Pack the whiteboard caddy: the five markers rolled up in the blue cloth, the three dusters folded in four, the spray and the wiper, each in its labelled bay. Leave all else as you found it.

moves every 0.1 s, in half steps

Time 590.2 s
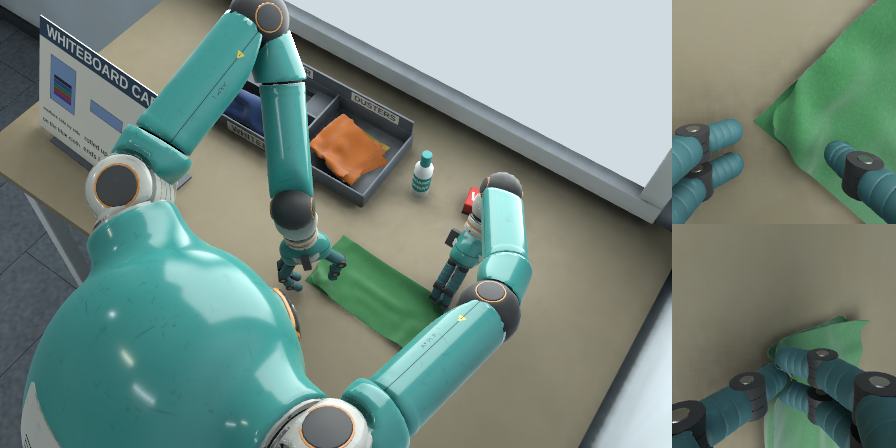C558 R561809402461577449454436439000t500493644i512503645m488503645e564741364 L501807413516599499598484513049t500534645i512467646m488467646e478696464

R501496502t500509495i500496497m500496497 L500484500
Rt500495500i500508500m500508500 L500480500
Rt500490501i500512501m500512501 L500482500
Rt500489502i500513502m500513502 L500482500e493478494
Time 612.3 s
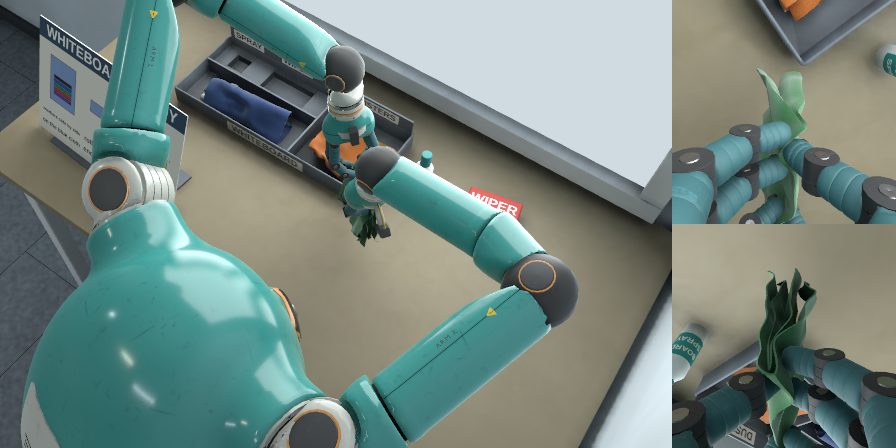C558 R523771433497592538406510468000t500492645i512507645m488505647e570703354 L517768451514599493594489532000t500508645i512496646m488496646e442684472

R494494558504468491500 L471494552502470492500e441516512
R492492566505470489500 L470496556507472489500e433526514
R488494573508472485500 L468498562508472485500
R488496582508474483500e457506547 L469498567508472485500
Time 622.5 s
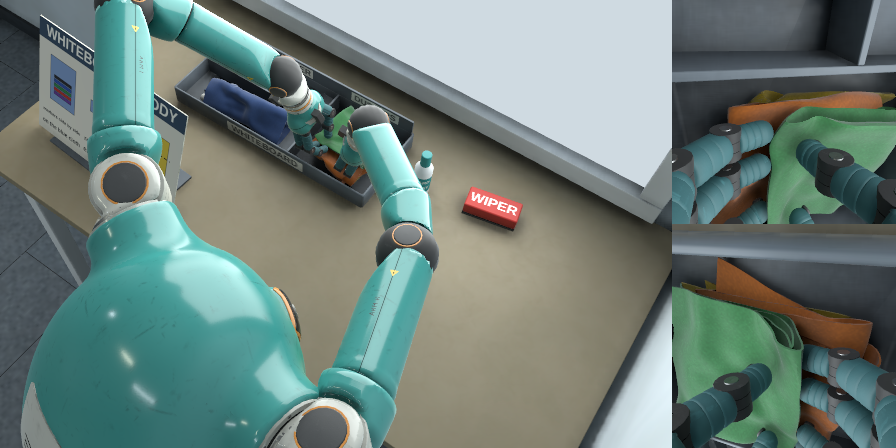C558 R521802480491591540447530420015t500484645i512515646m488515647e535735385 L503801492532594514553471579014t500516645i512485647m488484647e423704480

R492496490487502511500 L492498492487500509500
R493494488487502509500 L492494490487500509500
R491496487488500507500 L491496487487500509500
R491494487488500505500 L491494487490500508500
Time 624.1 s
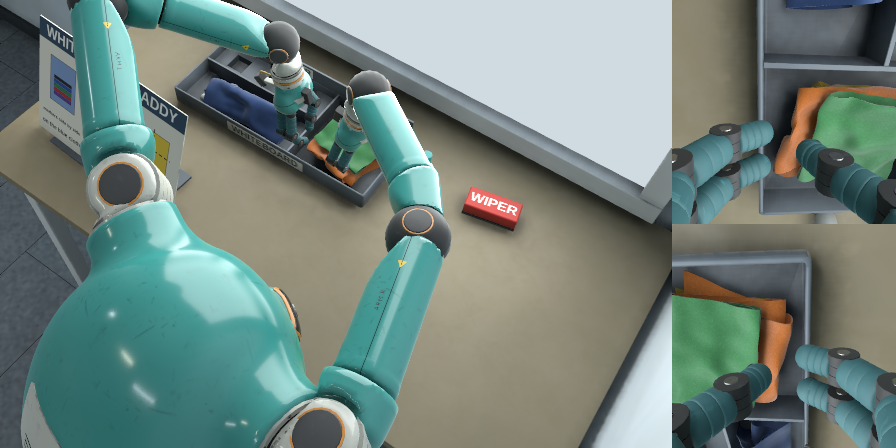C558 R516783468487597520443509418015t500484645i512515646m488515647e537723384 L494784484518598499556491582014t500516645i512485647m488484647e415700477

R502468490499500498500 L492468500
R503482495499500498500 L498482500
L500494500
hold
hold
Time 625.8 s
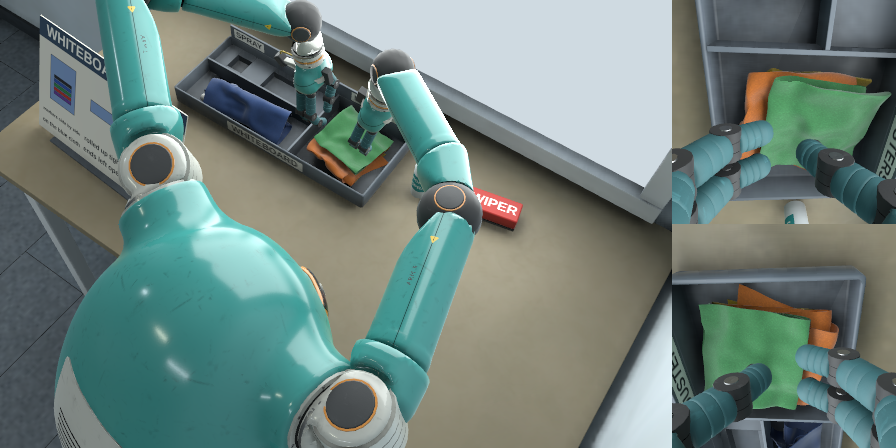C558 R527780476488597519444509418015t500484645i512515646m488515647e548720392 L503780492517599499556491582014t500516645i512485647m488484647e422700485

hold
hold
hold
R509498490498502500500 L507496498502506500500t500506500i500494500m500495500
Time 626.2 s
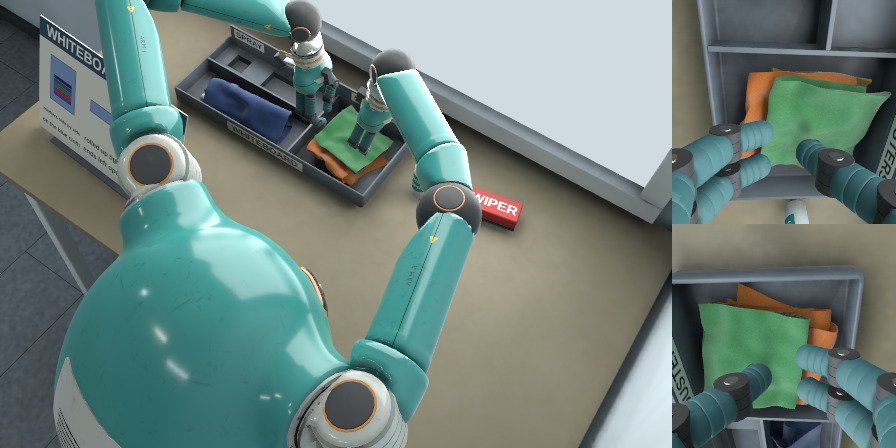C558 R527780476488598519443509418015t500484645i512515646m488515647e548720392 L503780492517599499557491582015t500516645i512485647m488484647e422700485

R516496475498504500500 L512490495501514502500t500514500i500485500m500486500
R526494461498508500500 L518482492503522503500t500522500i500478500m500479500
R530492452496510499500 L525480490503528503500t500518500i500481500m500481500
R534492447494510499500 L528480488505530505500
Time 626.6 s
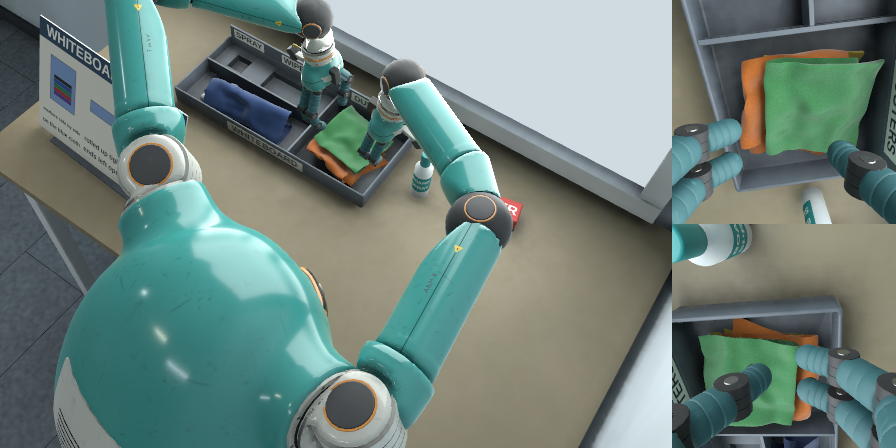C558 R533778466490598517439508421015t500484645i512515646m488515647e558718387 L507777490514599498571491570056t500537646i512464647m488464647e427699486

R534492447494510499500e550484463 L528480488505530505500
R532494446494510499500e546480462 L530480487505532503500
R530494446494510499500e542482463 L530484487505532503500
R530494446494510499500e541488461 L530488487505530505500
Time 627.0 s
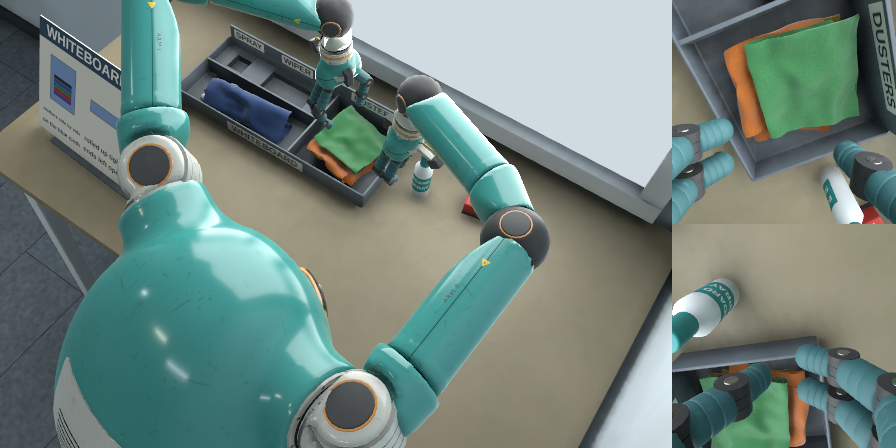C558 R540777454493599514433506426015t500484645i512515646m488515647e569714379 L514773488511599500586491551061t500540645i512461647m488461647e434697486

R530496446494508501500e536488463 L530490487503530505500
R530498446494508501500 L530492487503530503500
R528498445494510499500 L530494487501530502500
R528498445494512499500 L532496485501530502500
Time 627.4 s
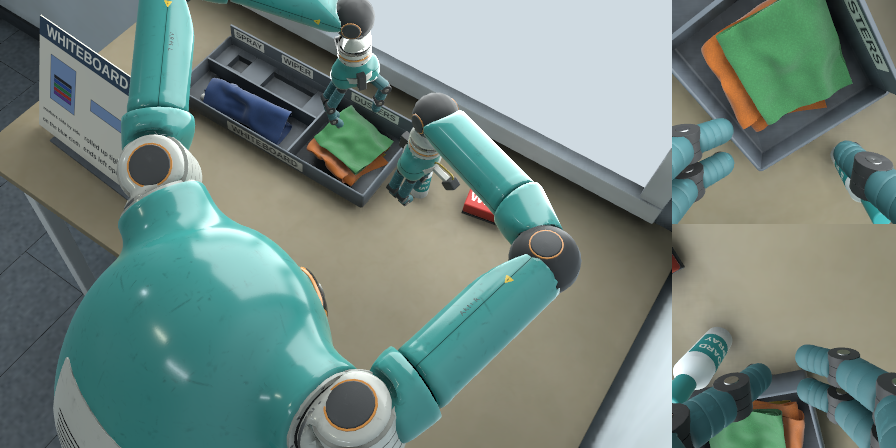C558 R546777442495599511428504431015t500484645i512515646m488515647e577712370 L521771485508600499595493530061t500540645i512461647m488461647e443695486

R528500445494512499500 L535496484501532502500
R526502443496512499500 L535496484501532502500
R526502443496512499500 L535496484501530502500e541492494
R526502445494512499500 L535496484501530502500
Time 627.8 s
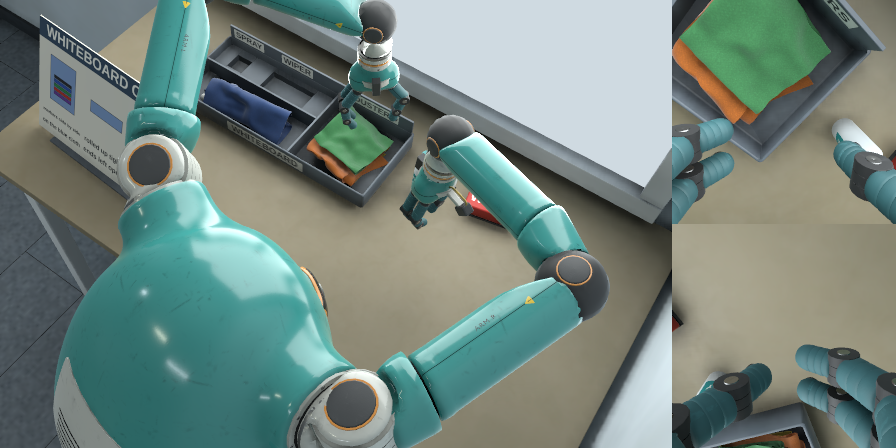C558 R552777429497600509422503438015t500484645i512515646m488515647e584711360 L528770481505600499600495506061t500540645i512461647m488461647e452695486

R524502444494512499500e521486456 L537496484501532502500
R523502442496512499500 L537498482501532502500
R522502444496512499500 L537498482502530500500
R523506442494514501500 L538498480502530500500
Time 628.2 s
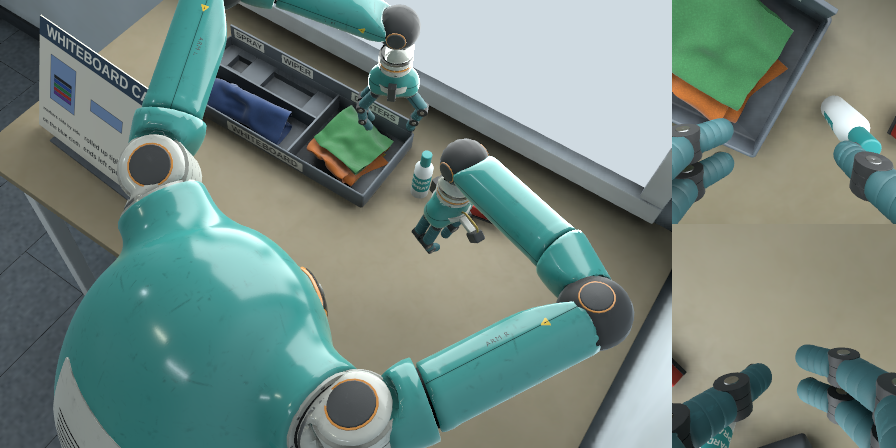C558 R557778416498600506416501446015t500484645i512515646m488515647e589709349 L536769477504600499598496482061t500540645i512461647m488461647e461695484

R521506441494514499500 L540498481501530502500
R521506441496512499500 L539498483501530502500
R521506441496512499500 L540500481500532502500
R519506441496512499500e510492449 L542500479500532502500
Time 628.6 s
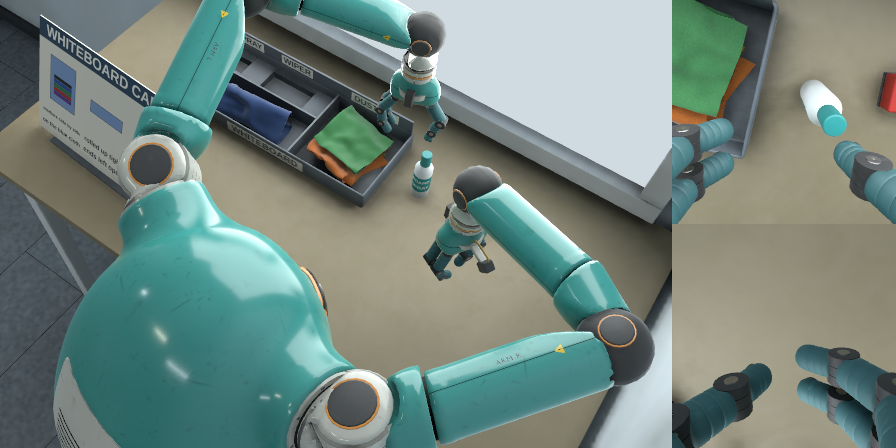C558 R561779403499600503411501454015t500484645i512515646m488515647e593708338 L545769473501600499591498459061t500540645i512461647m488461647e471696482

R518508443494512499500e508488452 L540500481501530502500
R513506454496510499500e505494462 L533498483502524500500
R509506465498506501500 L524500487502516500500
R504502483498504500500 L512500495500508500500
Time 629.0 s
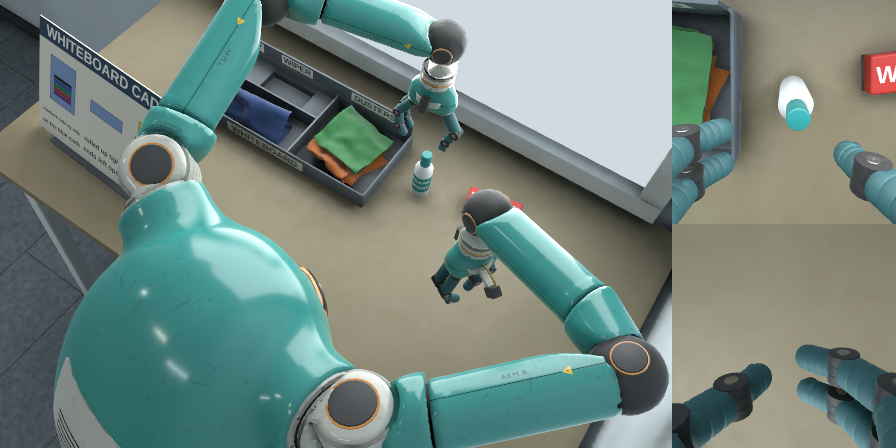C558 R564780394500600501408500460015t500484645i512515646m488515647e594707329 L552769470500600500583500445061t500540645i512461647m488461647e479698478

hold
R500500500 L500500500500500500500
hold
L500502500
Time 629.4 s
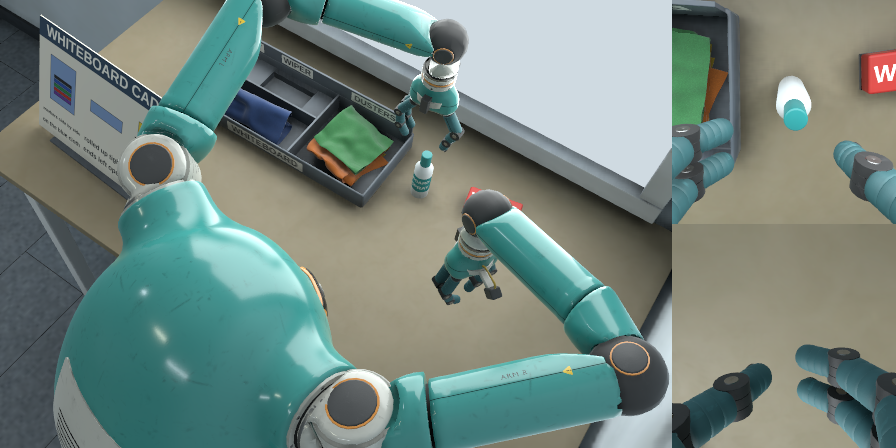C558 R564780393500600500408500461015t500484645i512515646m488515647e594707328 L552769470500600500583500444061t500540645i512461647m488461647e479698478

L504508501
L506518499
L511526499
L513534499
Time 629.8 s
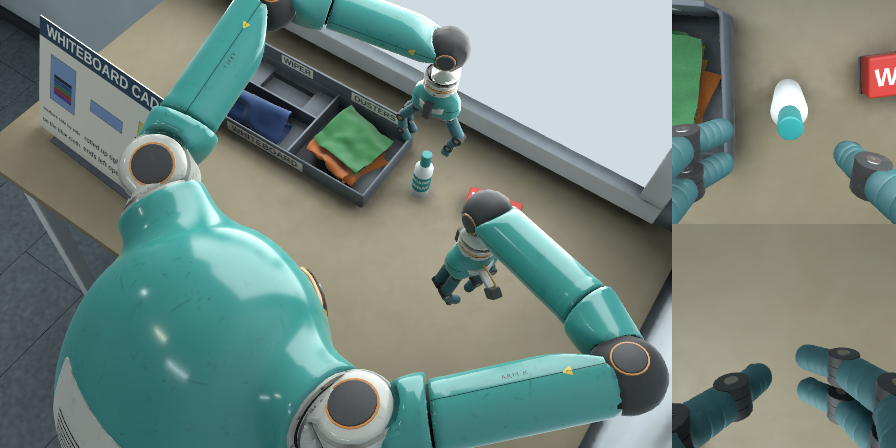C558 R564780393500600500408500461015t500484645i512515646m488515647e594707328 L554773470500600500583500445061t500540645i512461647m488461647e481700478

L510538500
L506538499e509512498
L502536500
L500536500
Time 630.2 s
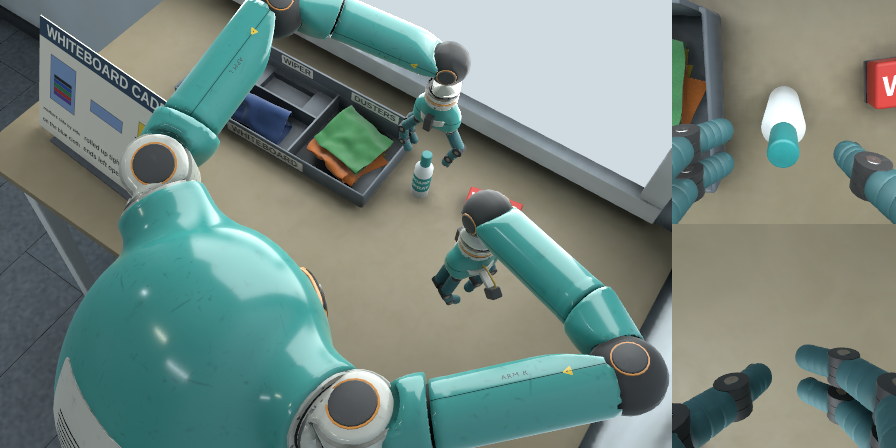C558 R564780393500600500408500461015t500484645i512515646m488515647e594707328 L555782470500600500583500445061t500540645i512461647m488461647e484703478

L500538500
L500540498
L500538500
L500538500
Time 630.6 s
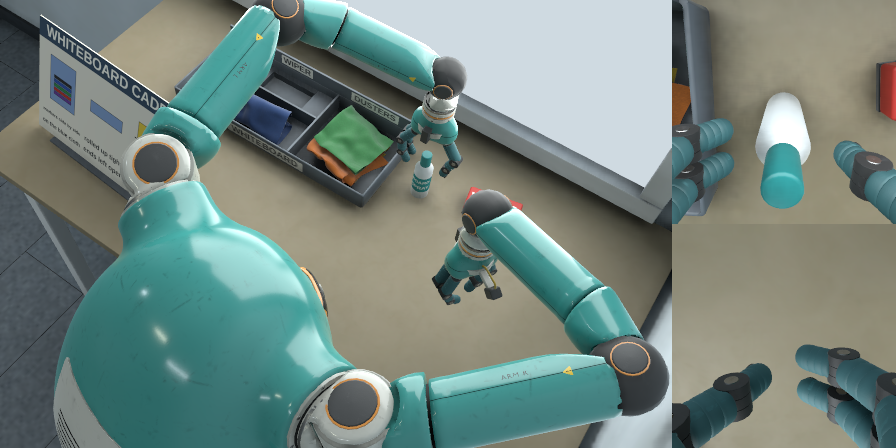C558 R564780393500600500408500461015t500484645i512515646m488515647e594707328 L555790470500600500583500445061t500540645i512461647m488461647e485708478

L500530500
L500520500
L498512500
hold
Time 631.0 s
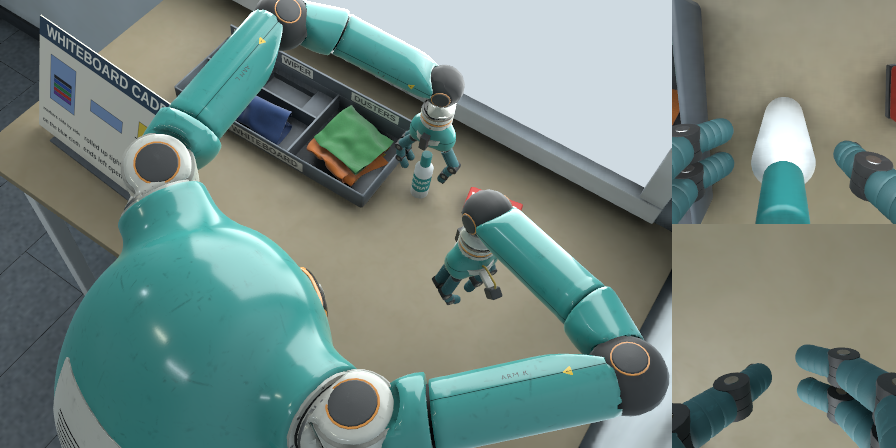C558 R564780393500600500408500461015t500484645i512515646m488515647e594707328 L555794470500600500583500444061t500540645i512461647m488461647e486710478

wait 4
L502498499
hold
hold
hold
Lt500495500i500505500m500505500
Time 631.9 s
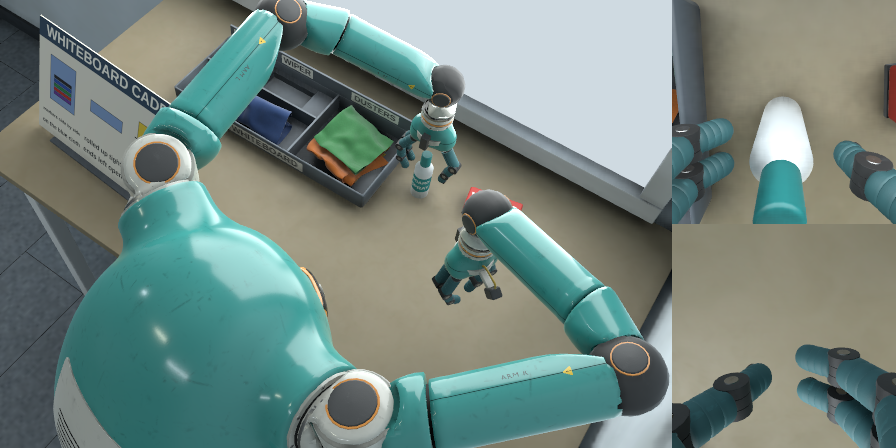C558 R564780393500600500408500461015t500484645i512515646m488515647e594707328 L555794469500600500583500445061t500540645i512461647m488461647e486710478

hold
Lt500495500i500505500m500505500
Lt500495500i500505500m500505500
Lt500495500i500505500m500505500
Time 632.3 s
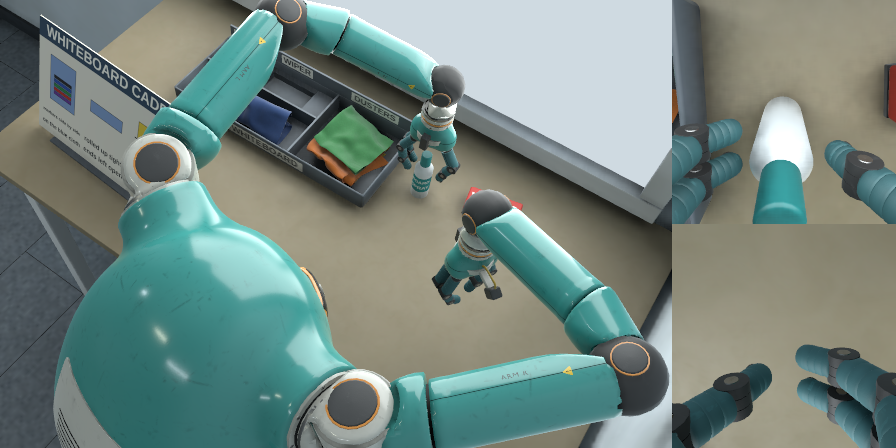C558 R564780393500600500408500461015t500484645i512515646m488515647e594707328 L555794469500600500583500444049t500533646i512467647m488467647e486710478

Lt500495500i500505500m500505500
Lt500495500i500505500m500506500
Lt500495500i500505500m500506500
Lt500495500i500505500m500506500
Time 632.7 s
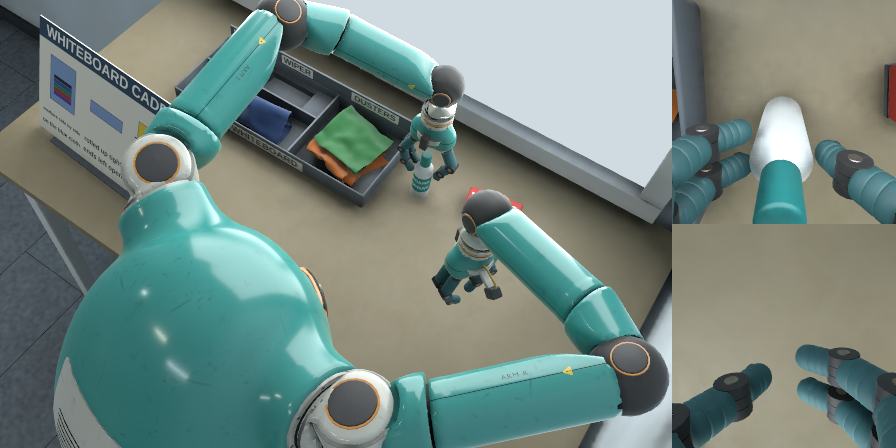C558 R564780393500600500408500461015t500484645i512515646m488515647e594707328 L555794469500600500583500444036t500527646i512473647m488474647e486710478

Lt500495500i500505500m500506500
Lt500495500i500505500m500506500
Lt500499500i500505500m500501500
Li500505500m500500499
Lt500496499i500502500m500505499
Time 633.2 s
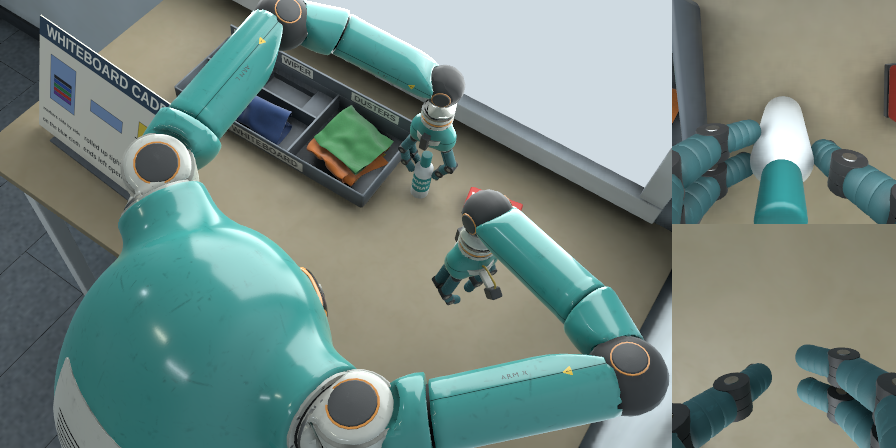C558 R564780393500600500408500461015t500484645i512515646m488515647e594707328 L555794469500600500583500444031t500525646i512479647m488475647e486710478

Lt500490497i500505498m500509498
Lt500486496i500507497m500511497
Li500508497
Lt500488496
Lm500511497
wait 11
L500494500
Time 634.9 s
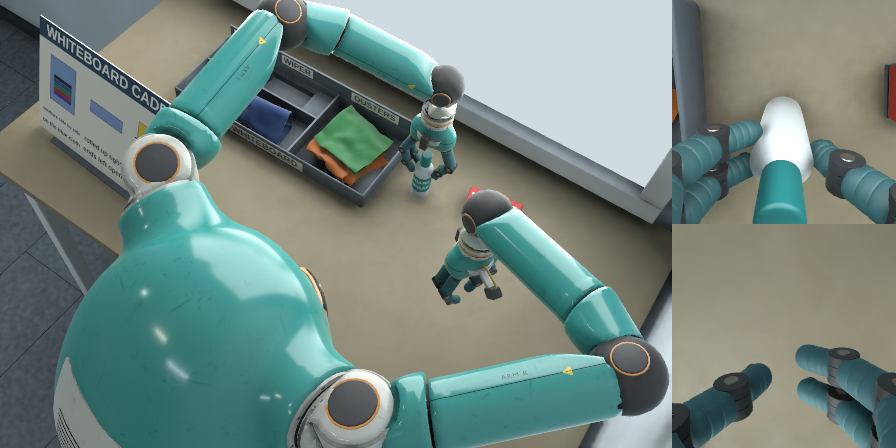C558 R564780393500600500408500461015t500484645i512515646m488515647e594707328 L555794469500600500583500444028t500523646i512479646m488477647e486710478

L500488500
L500480500
L500474500
L500470500
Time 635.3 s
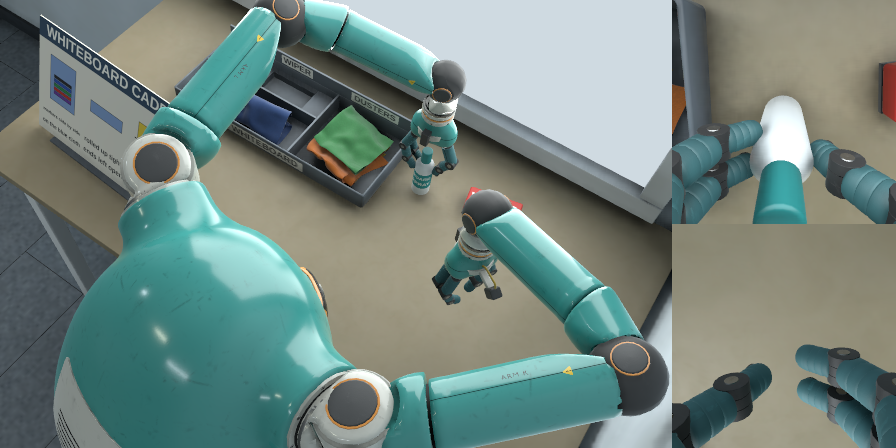C558 R564780393500600500408500461015t500484645i512515646m488515647e594707328 L555790469500600500583500444028t500523646i512479646m488477647e485708478

L500468502t500487496i500509498m500512497
L497464503t500485495i500510497m500513496
L495460505t500484494i500511496m500514495
L487454509e483472502
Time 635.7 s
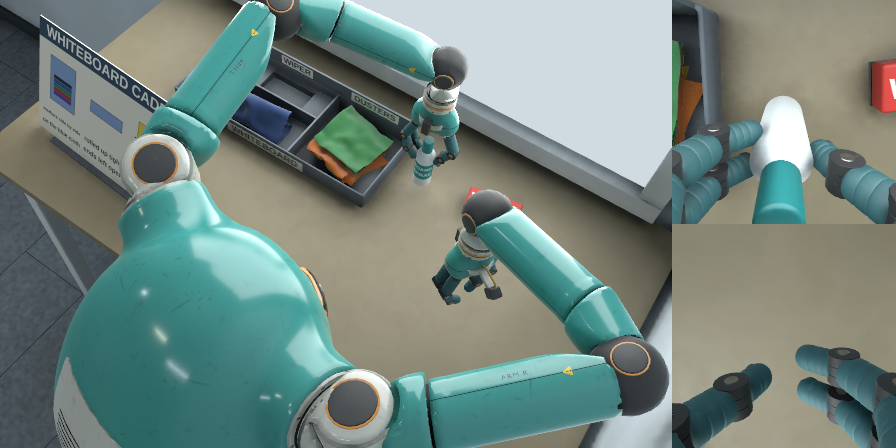C558 R564780393500600500408500461015t500484645i512515646m488515647e594707328 L554783470500600500583500445028t500523646i512479646m488477647e483705478

L482448516m500514496e474466504
L474456522
L469468527
L464482530
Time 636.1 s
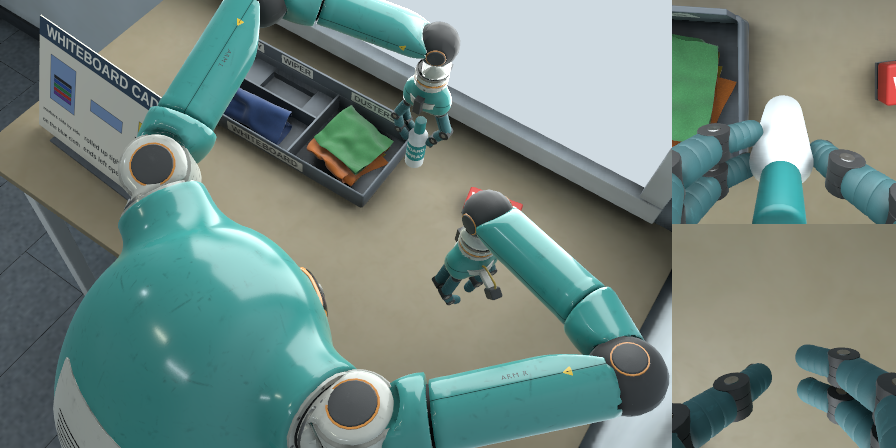C558 R564780393500600500408500461015t500484645i512515646m488515647e594707328 L549773475500600500583500444028t500523645i512479646m488477647e476699480

L456492535
L448496543
L440496551
L430496559
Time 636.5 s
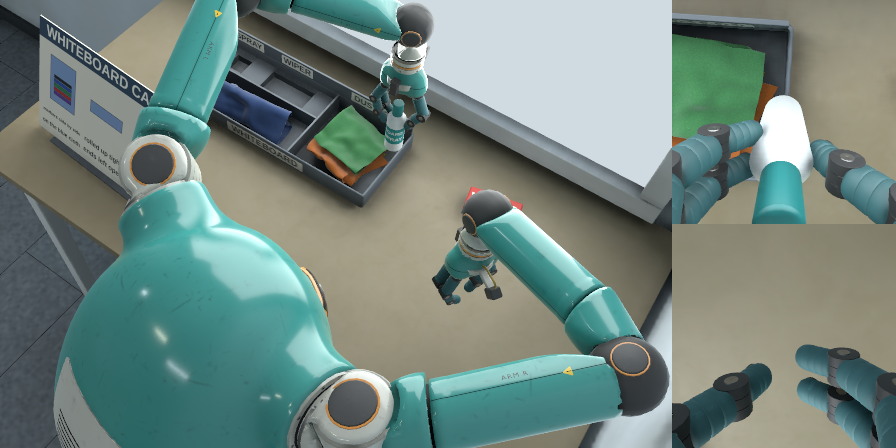C558 R564780393500600500408500461015t500484645i512515646m488515647e594707328 L538772484500600500583500444028t500523645i512479646m488477647e465699484

L425498562
L422498565e423498512
L417498568e426500509
L417496568e425500504
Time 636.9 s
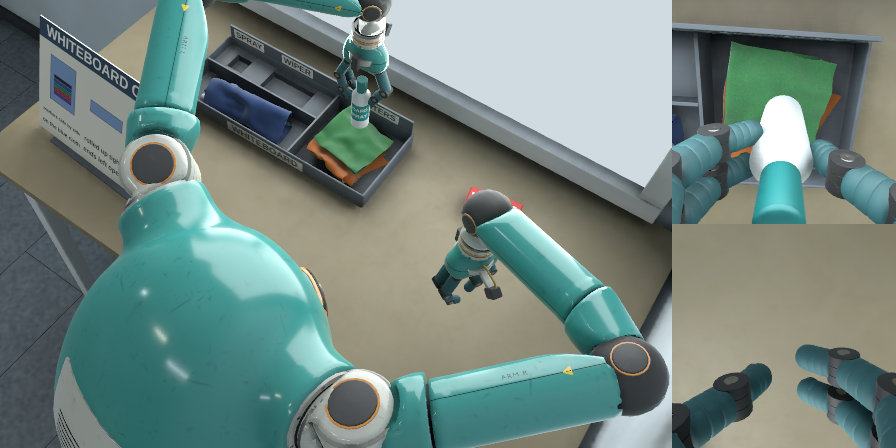C558 R564780393500600500408500461015t500484645i512515646m488515647e594707328 L520771498500600500583500444028t500523645i512479646m488477647e448699487

L417500568
L422498565
L423500563
L423498563
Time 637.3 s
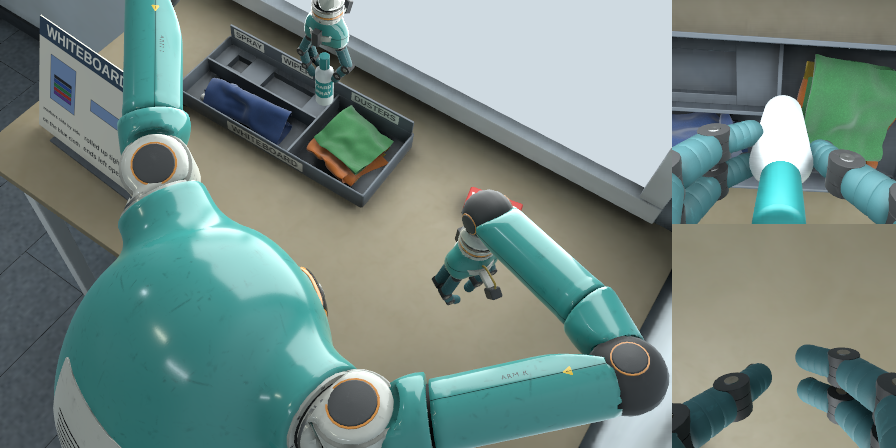C558 R564780393500600500408500461015t500484645i512515646m488515647e594707328 L502771513500600500583500445028t500523645i512479646m488477647e433700487

L423500563
L418500566
L415502570
L415502570
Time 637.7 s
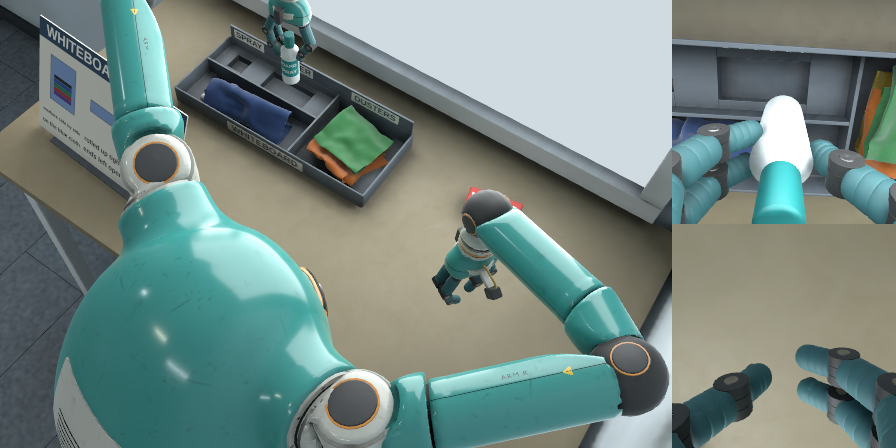C558 R564780393500600500408500461015t500484645i512515646m488515647e594707328 L484772527500600500583500444028t500523645i512479646m488477647e423703486

L417502568e475504494
L423504563e484502496
L430506557e490502498
L438506551
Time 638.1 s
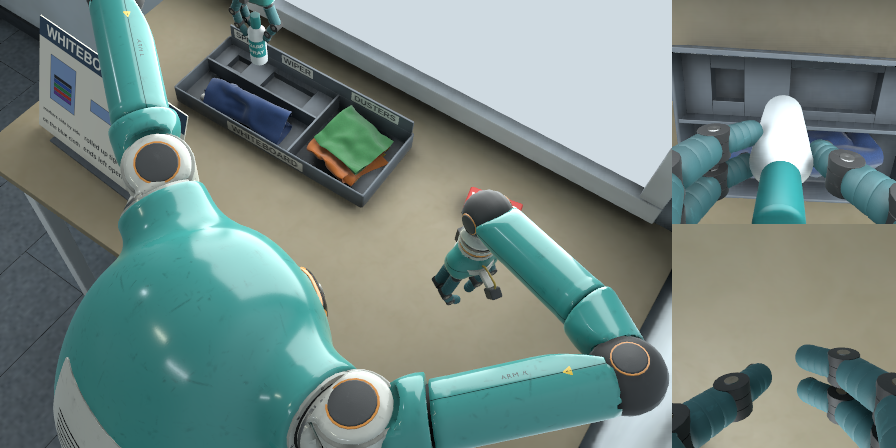C558 R564780393500600500408500461015t500484645i512515646m488515647e594707328 L467773541500600499583500444028t500523645i512479646m488477647e419704485

L448506543
L461510532
L474514522
L479524518
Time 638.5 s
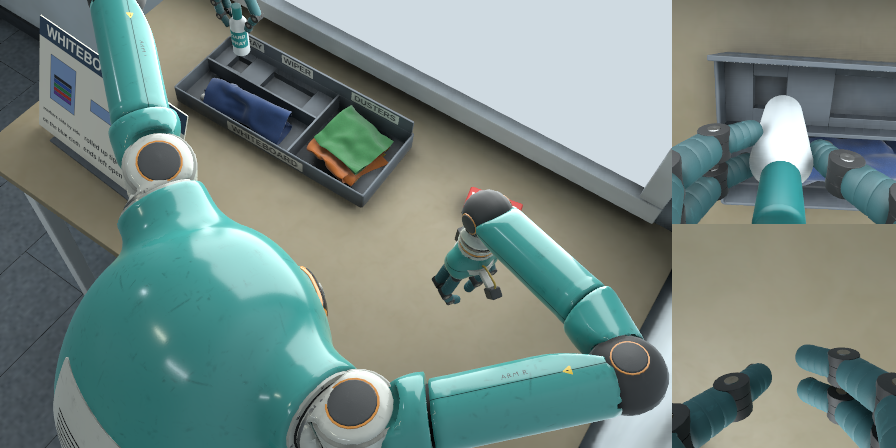C558 R564780393500600500408500461015t500484645i512515646m488515647e594707328 L457775548500600500583500444028t500523645i512479646m488477647e419705486

L484530515
L489528510
L495520503
L498510500
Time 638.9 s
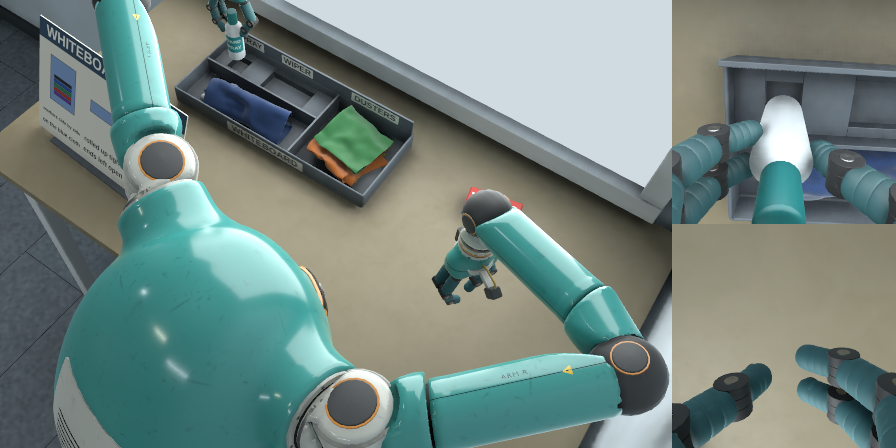C558 R564780394500600500408500461015t500484645i512515646m488515647e594707328 L455781551500600500583500444028t500523645i512479646m488477647e421707486

hold
hold
hold
L501508502
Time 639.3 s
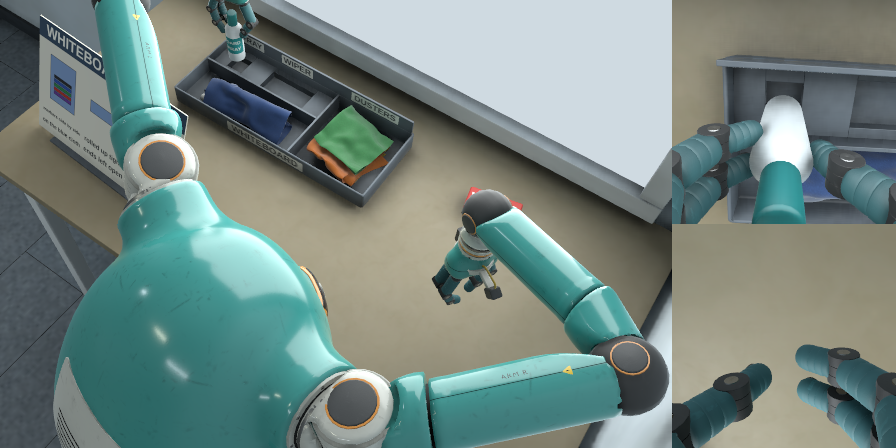C558 R564780393500600500408500461015t500484645i512515646m488515647e594707328 L455782551500600500583500445028t500523645i512479646m488477647e420707486

L503518505
L505522505
L505518505
L501510502
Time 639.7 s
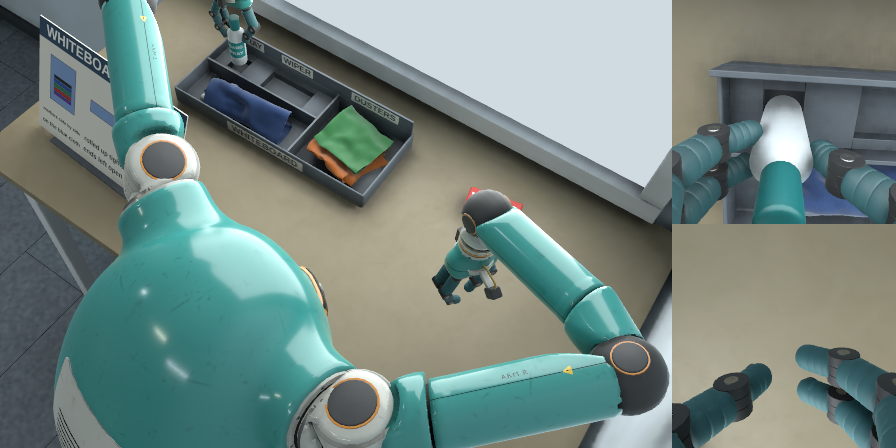C558 R564780394500600500408500461015t500484645i512515646m488515647e594707328 L456786552500600500583500445028t500523645i512479646m488477647e423709488

hold
L502500500
hold
hold
L500500500
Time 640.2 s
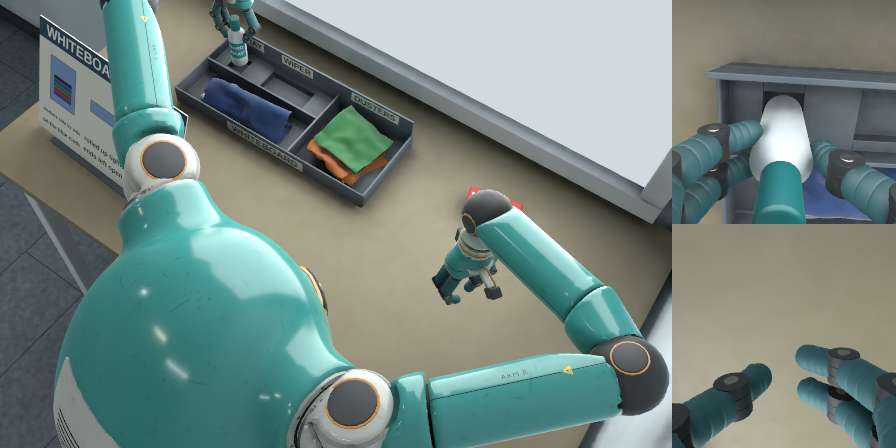C558 R564780394500600500408500461015t500484645i512515646m488515647e594707328 L456786552500600500583500445028t500523645i512479646m488477647e423709488

L500504500
L500508500
L500510500
L500510500
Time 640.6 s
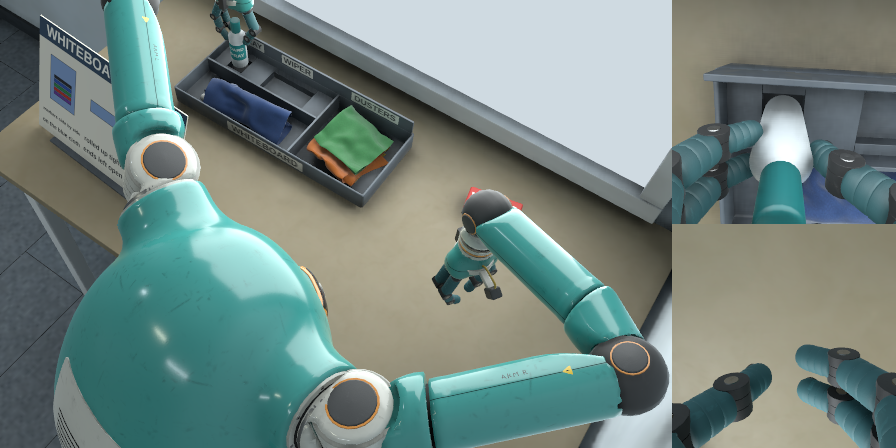C558 R564780393500600500408500461015t500484645i512515646m488515647e594707328 L456788552500600500583500444028t500523645i512479646m488477647e423710488

L500508500
L500506500
L500504500
L500502500
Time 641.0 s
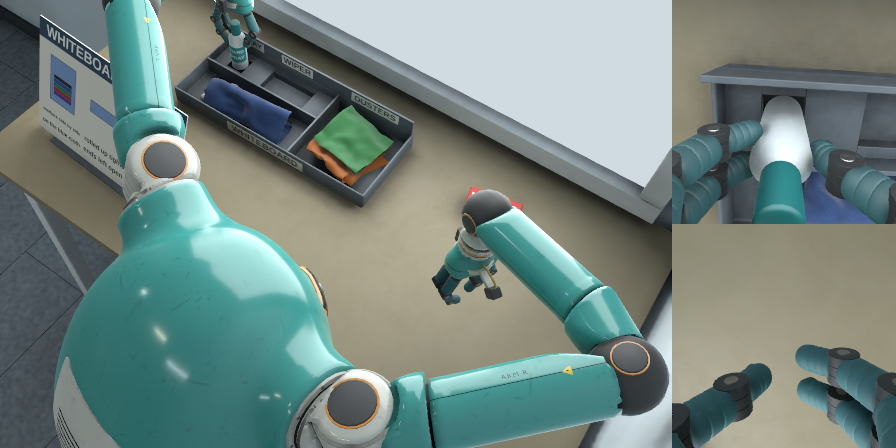C558 R564780393500600500408500461015t500484645i512515646m488515647e594707328 L456790552500600500583500444028t500523645i512479646m488477647e424710488

hold
hold
L500502500
L500506500
L500508500
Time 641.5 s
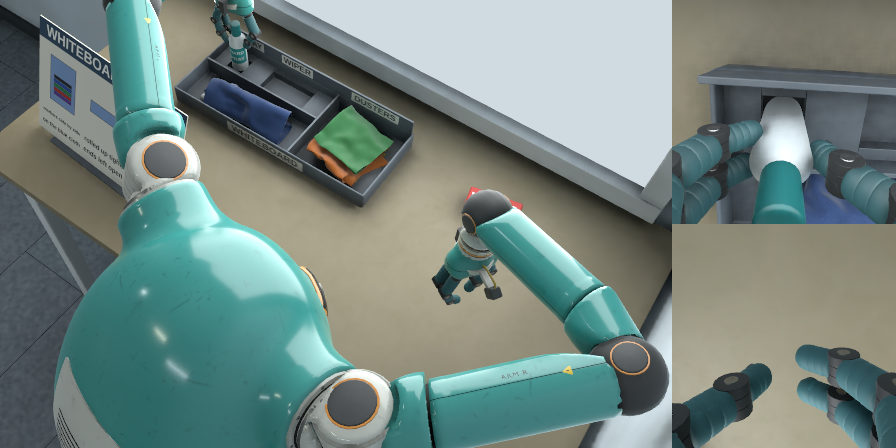C558 R564780393500600500408500461015t500484645i512515646m488515647e594707328 L456790552500600500583500444028t500523645i512479646m488477647e424711488

L500508500
L500510498
L500510498
L500508500
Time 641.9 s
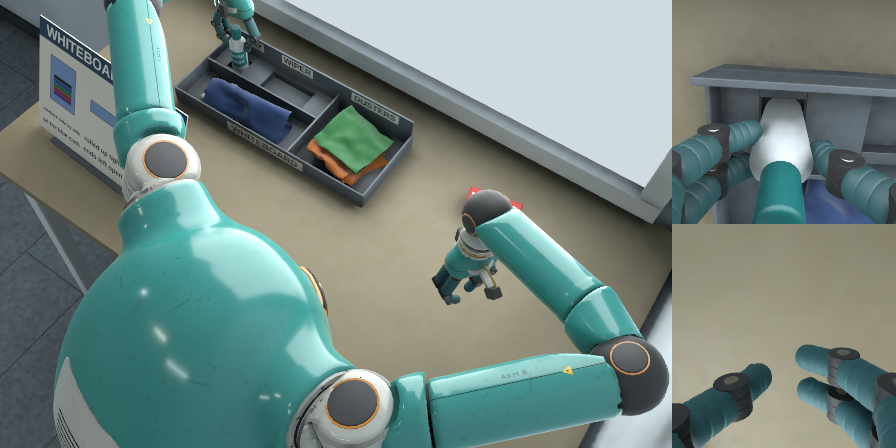C558 R564780393500600500408500461015t500484645i512515646m488515647e594707328 L456793552500600500583500445028t500523645i512479646m488477647e424711488

L500506500
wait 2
Lt500488496i500508498m500511497
Lt500496499i500503499m500504499
Lt500501500i500499500m500499500
Lt500502500i500498500m500498500
Lt500503500i500497500m500497500
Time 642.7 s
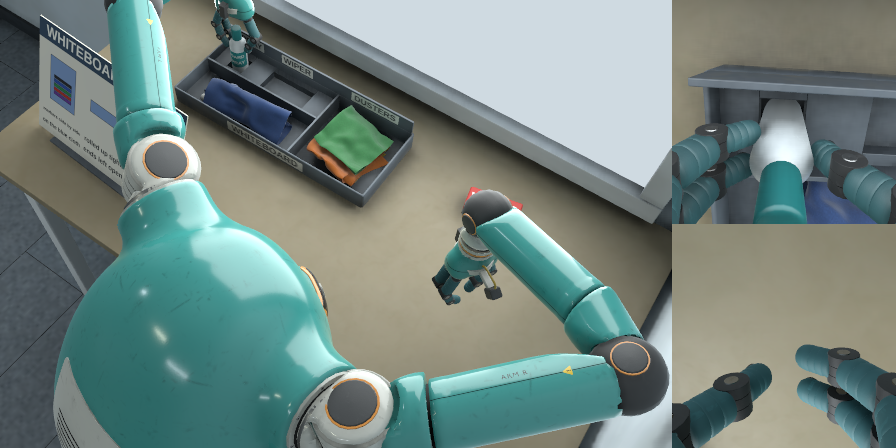C558 R564780393500600500408500461015t500484645i512515646m488515647e594707328 L456793552500600500583500444032t500525646i512478646m488475647e424712488

Lt500504500i500496500m500496500
Lt500511500i500487500m500489500
Lt500511500i500488500m500490500
hold
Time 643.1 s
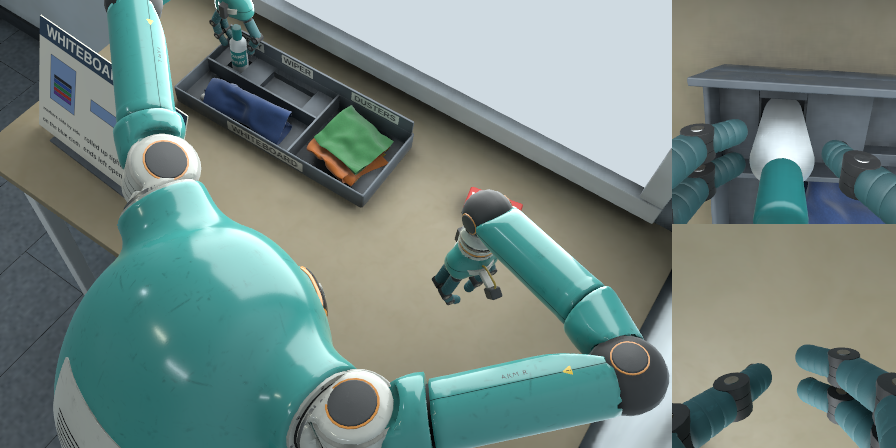C558 R564780393500600500408500461015t500484645i512515646m488515647e594707328 L456793552500600500583500444050t500534646i512468647m488466647e424712488

hold
Li500498500
hold
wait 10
L500496500
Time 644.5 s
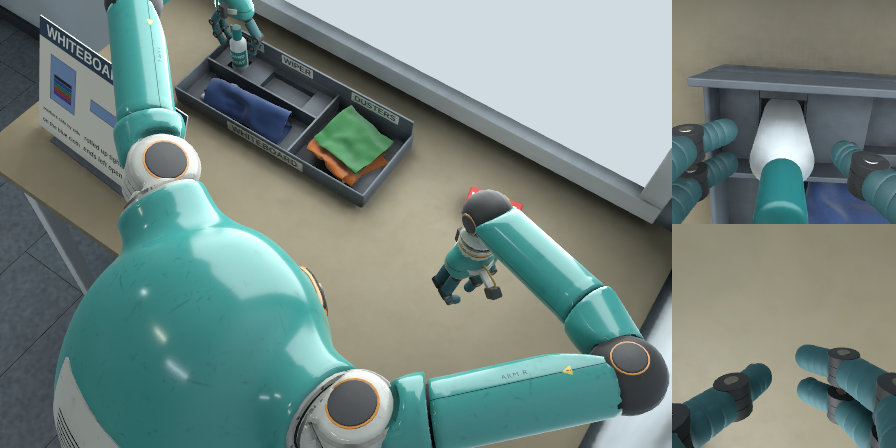C558 R564780393500600500408500461015t500484645i512515646m488515647e594707328 L456793552500600500583500444057t500538646i512464646m488464647e424712488

L500490500
L500482500
L500476500
L500472500
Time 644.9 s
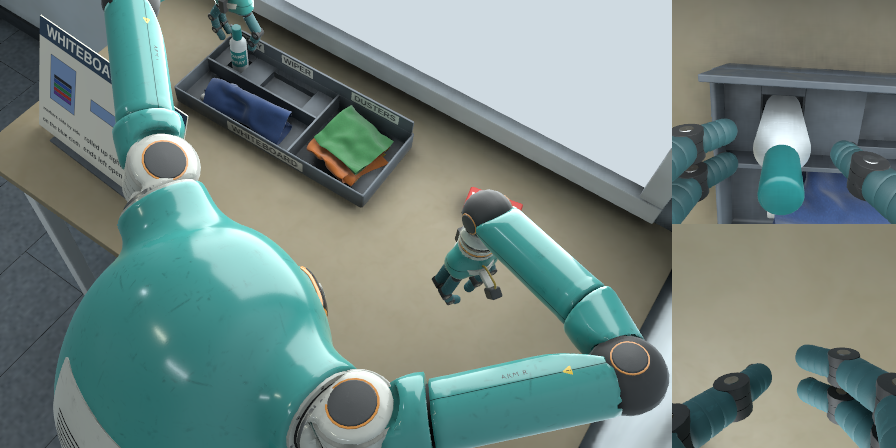C558 R564780393500600500408500461015t500484645i512515646m488515647e594707328 L456789552500600500583500444057t500538646i512464646m488464647e424710488

L500472502
L500470502
L500468500
L500466498
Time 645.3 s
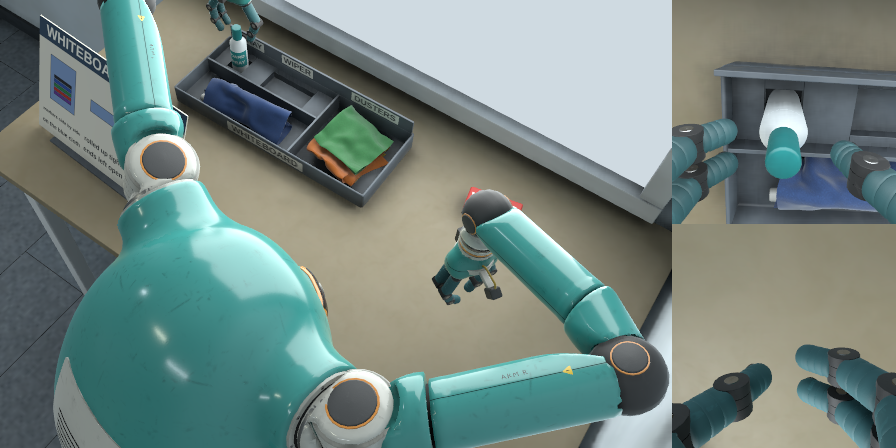C558 R564780393500600500408500461015t500484645i512515646m488515647e594707328 L456782552500600500583500444057t500538646i512464646m488463647e422709487

L500464500
L498462500e499484496
L499460498
L500466498
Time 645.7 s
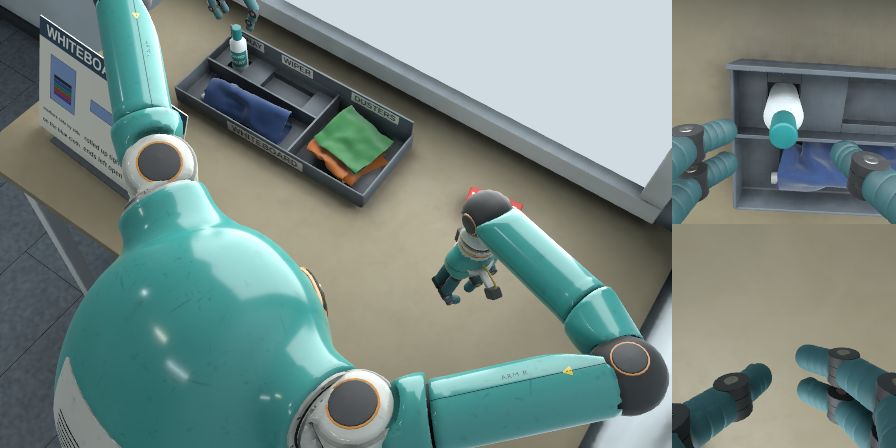C558 R564780393500600500408500461015t500484645i512515646m488515647e594707328 L456774551500600500583500444057t500538646i512464646m488463647e421706486

L500476498
L500488500
hold
hold
hold
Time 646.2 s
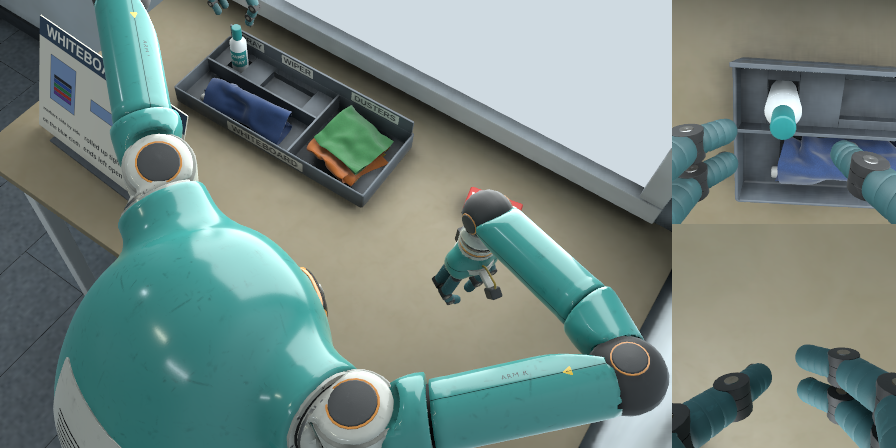C558 R564780393500600500408500461015t500484645i512515646m488515647e594707328 L456771551500600500583500445057t500538646i512464646m488463647e421705486

L494498490499500498500t500508500i500492500m500492499
L487496476t500517500i500483500m500483499
L481494467497500495500t500524500i500476500m500476500
L479494458496500493500t500526499i500478500m500476500
